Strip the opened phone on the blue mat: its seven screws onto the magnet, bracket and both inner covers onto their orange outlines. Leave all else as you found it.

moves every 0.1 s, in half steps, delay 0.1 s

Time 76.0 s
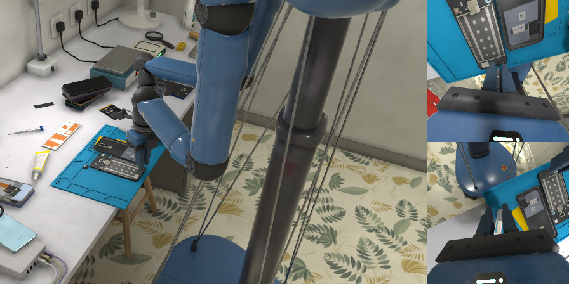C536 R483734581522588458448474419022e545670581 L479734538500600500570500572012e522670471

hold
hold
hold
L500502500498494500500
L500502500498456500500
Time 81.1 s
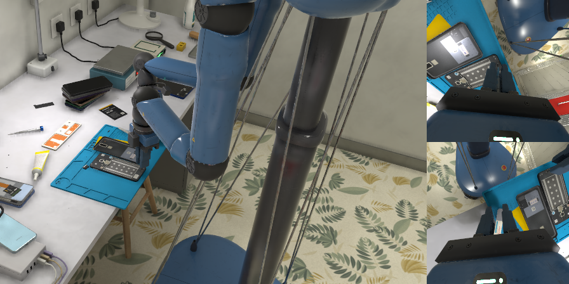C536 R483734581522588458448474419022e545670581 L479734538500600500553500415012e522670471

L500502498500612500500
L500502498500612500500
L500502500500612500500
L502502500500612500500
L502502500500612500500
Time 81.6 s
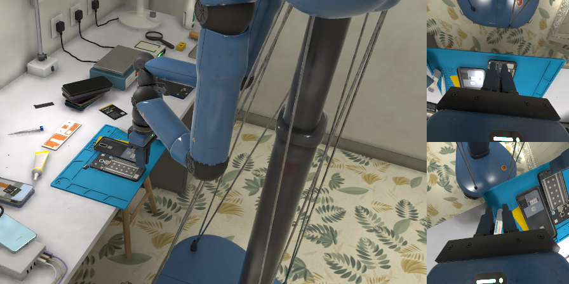C536 R483734581522588458448474419022e545670581 L479734538500600500453500412012e522670471

L500502500500612500500
L500502500500612500500
L500502500500612500500
L500502500500612500500
L500502500500612500500
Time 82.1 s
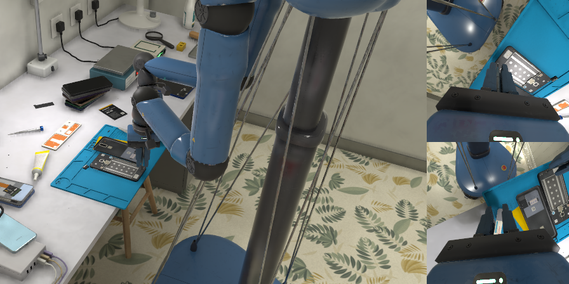C536 R483734581522588458448474419022e545670581 L479734538500600501400500496012e522670471

L502502498500612500500
L502502498500612500500
L500502500500612502500
L500502500500612502500
L502502500498614500500
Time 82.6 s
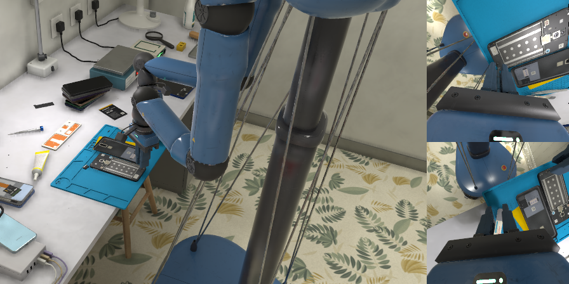C536 R483734581522588458448474419022e545670581 L479734538500600501446499584012e522670471

L502502500498614500500
L500502500500612500500
L500502498500612500500
L500502498500612500500
L500502500500586500500
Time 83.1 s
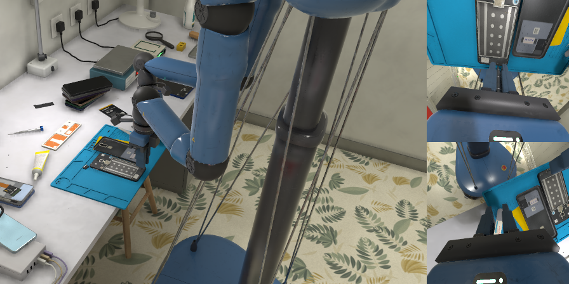C536 R483734581522588458448474419022e545670581 L479734538500600500555500583012e522670471

L500502500500544500500
hold
hold
L500502500500500498487
hold
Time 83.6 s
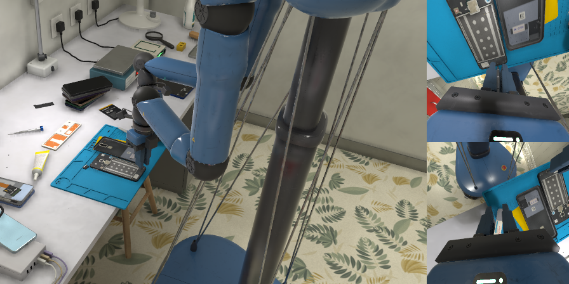C536 R483734581522588458448474419022e545670581 L479734538500600500570500572012e522670472

L500502498500502500500
hold
hold
L502502500
L502502500500476500500
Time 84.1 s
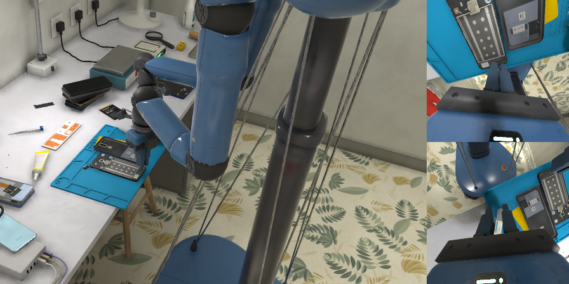C536 R483734581522588458448474419022e545670581 L479734538500600500570500571006e522670471

L502502500500432500500
L500502500500402500500
L500502500500392500500
L500502500500390498500
L500502500500390498500
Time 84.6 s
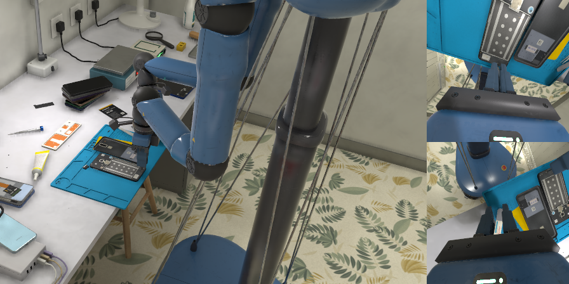C536 R483734581522588458448474419022e545670581 L479734538500600500502500600006e522670471

L502502500500390500500
L502502500500390500500
L502502500500390500500
L500502500500390498500
L500502500500390498500
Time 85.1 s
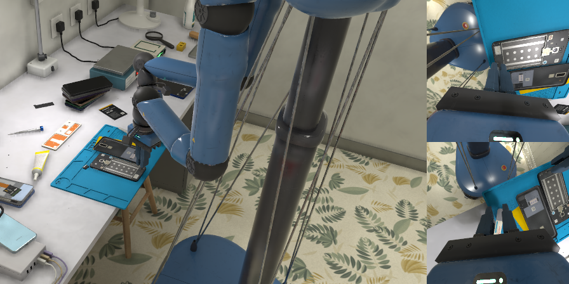C536 R483734581522588458448474419022e545670581 L479734538499600500415499552006e522670471

L500502500500390500500
L502502500500390500500
L500502500500390500500
L500502500500390498500
L500502500500390500500
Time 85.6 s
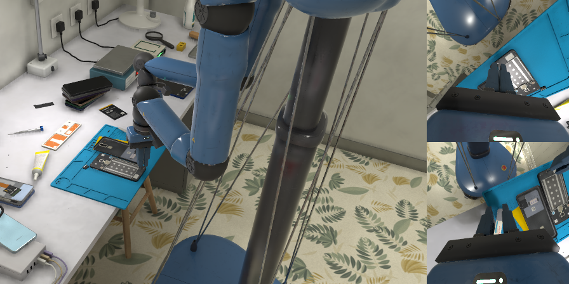C536 R483734581522588458448474419022e545670581 L479734538500600500412500452006e522670471

L500502500500390500500
L500502500500390500500
L500502500500390500500
L500502500500390500500
L500502500500390500500
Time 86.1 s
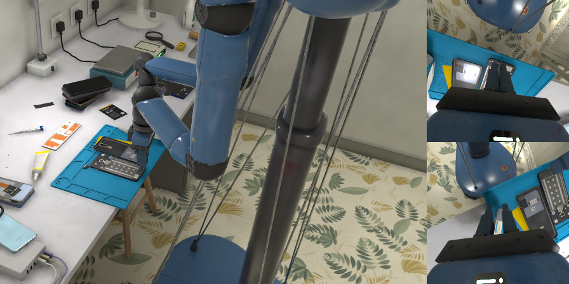C536 R483734581522588458448474419022e545670581 L479734538500600500497500400006e522670472

L500502500500390500500
L500502500500390500500
L500502500500390500500
L500502500500390500500
L500502500500390502500
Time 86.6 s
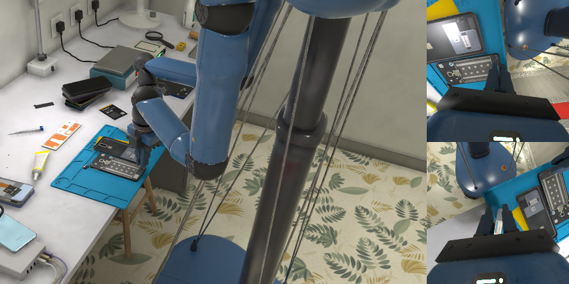C536 R483734581522588458448474419022e545670581 L479734538500600500585499447006e522670472

L500502500500390502500
L500502500500390500500
L500502500500414500500
L500502500500460500500
hold
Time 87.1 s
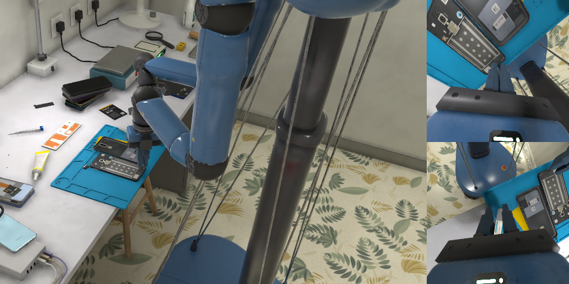C536 R483734581522588458448474419022e545670581 L479734538500600500594500534006e522670472

hold
L500502500500500500500
L500502500500500500510
L500502500500500500506
hold
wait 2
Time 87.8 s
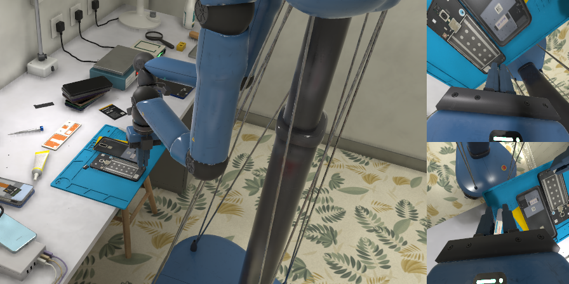C536 R483734581522588458448474419022e545670581 L479734538500600500593500536006e522670472

L502502498500502500500
L502502498500510500500
L500502500500548500500
L500502500500588500500
L500502500500608500500
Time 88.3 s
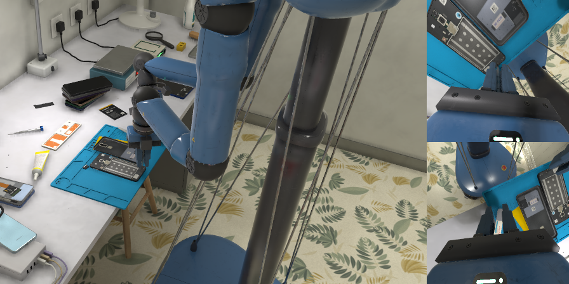C536 R483734581522588458448474419022e545670581 L479734538500600500598500522012e522670471

L500502500500612500500
L500502500500612500500
L500502500500612500500
L500502500500612500500
L500502498500614500500
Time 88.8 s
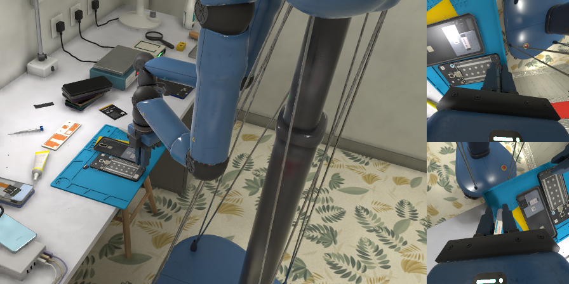C536 R483734581522588458448474419022e545670581 L479734538500600500569500428012e522670471

L502502498500614500500
L502502500500612500500
L500502500498612500500
L500502500498612500500
L500502500500612500500
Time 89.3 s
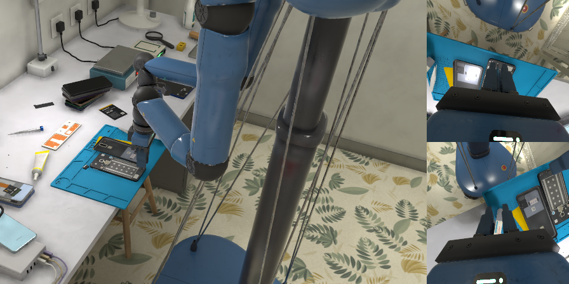C536 R483734581522588458448474419022e545670581 L479734538499600500472500404012e522670471

L500502500500612500500
L500502498500612500500
L500502500500612500500
L500502500498612500500
L502502500498612500500
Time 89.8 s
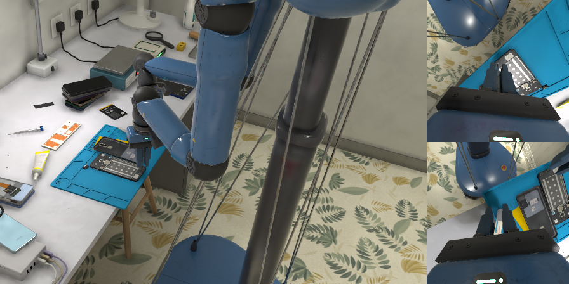C536 R483734581522588458448474419022e545670581 L479734538500600501403500476012e522670471

L502502500500614500500
L500502500500612500500
L500502498500612500500
L500502498500612500500
L500502500500612500500
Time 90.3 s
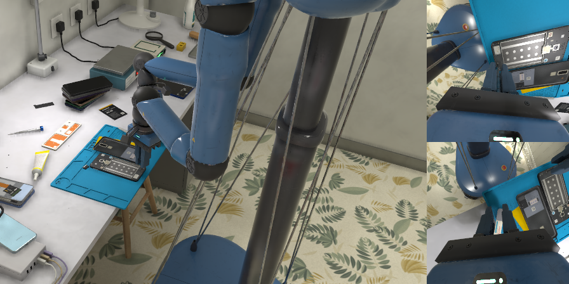C536 R483734581522588458448474419022e545670581 L479734538500600500430500572012e522670471

L500502500500612500500
L502502500500612500500
L502502500500612500500
L500502500500612500500
L500502498500606500500
